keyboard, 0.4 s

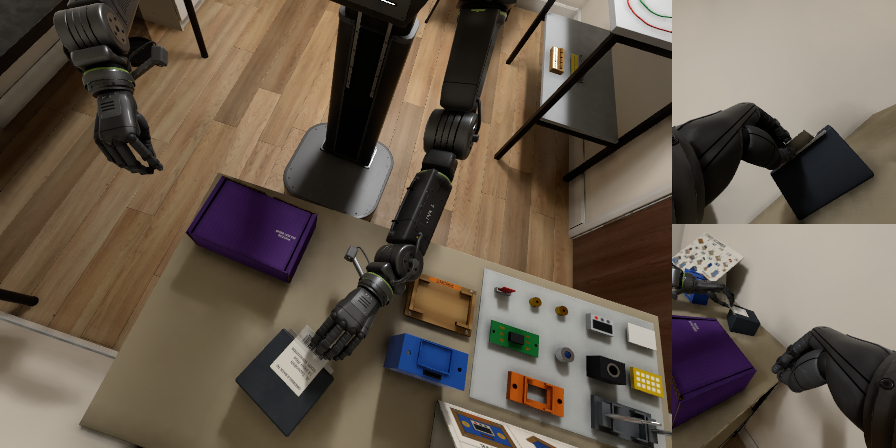R -256 482 299, 26 91 -33, 11 -37 -92, 0, tips 10 39 102, 19 41 105, 3 44 106, -10 42 102, -23 44 92. L 29 566 24, -57 53 -63, 36 85 39, 0, tips 13 -34 104, 18 -45 105, 3 -48 105, -11 -47 102, -23 -49 92. Base. Camera 653, 9 92 39, 99 -10 0

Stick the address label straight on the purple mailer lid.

R> index -1 -1 0 L> d1 x1 thumb 0 -3 -1 index -1 1 0 ring 0 5 0 little 0 5 0
